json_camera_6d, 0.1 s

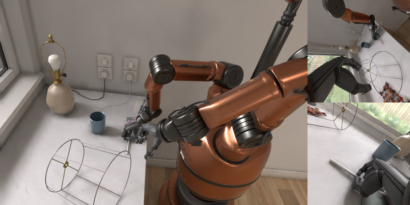R -133 205 1214, -14 95 30, -99 -12 -6, 0, tips 15 31 90, 16 47 91, 5 37 55, -8 36 49. L -32 140 707, -49 79 38, 39 58 -71, 50, tips 12 -8 104, 20 -70 106, 6 -71 106, -9 -34 55. Camera 1688, 12 -78 -62
{"right": {"position": [-0.133, 0.205, 1.214], "rotation": [0.024, 0.302, -0.953, -0.990, -0.125, -0.065], "gripper": 0.000, "thumb": [0.015, 0.031, 0.090], "index": [0.016, 0.047, 0.091], "middle": [0.005, 0.037, 0.055], "ring": [-0.008, 0.036, 0.049]}, "left": {"position": [-0.032, 0.140, 0.707], "rotation": [0.781, 0.197, 0.593, 0.393, 0.584, -0.711], "gripper": 0.050, "thumb": [0.012, -0.008, 0.104], "index": [0.020, -0.070, 0.106], "middle": [0.006, -0.071, 0.106], "ring": [-0.009, -0.034, 0.055]}}

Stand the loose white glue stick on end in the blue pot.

{"right": {"position": [-0.130, 0.188, 1.201], "rotation": [0.025, 0.302, -0.953, -0.990, -0.125, -0.065], "gripper": 0.000, "thumb": [0.015, 0.033, 0.089], "index": [0.016, 0.046, 0.090], "middle": [0.005, 0.037, 0.057], "ring": [-0.008, 0.035, 0.050]}, "left": {"position": [-0.032, 0.140, 0.706], "rotation": [0.781, 0.197, 0.593, 0.393, 0.584, -0.711], "gripper": 0.050, "thumb": [0.013, -0.008, 0.104], "index": [0.020, -0.070, 0.106], "middle": [0.006, -0.071, 0.105], "ring": [-0.009, -0.034, 0.055]}}
